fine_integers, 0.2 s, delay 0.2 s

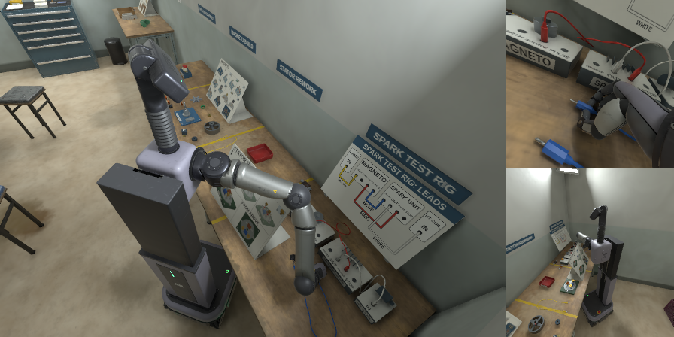R 7 -574 3, 39 21 -90, 55 -83 4, 2, tips 15 27 90, 15 48 91, 6 37 54, -8 35 48. Base. Camera -432 -428 986, 66 19 -73, 30 -95 3
744,-57409,252,-28437,-8685,-6760,212,1489,2745,8978,1537,4781,9149,566,3653,5383,-831,3496,4844,0,0,0

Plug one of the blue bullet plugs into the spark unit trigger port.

1472,-58071,3293,-28760,-15632,-3773,0,1577,3360,8735,1657,4130,8832,566,3755,5310,-832,3581,4663,-14,16,1
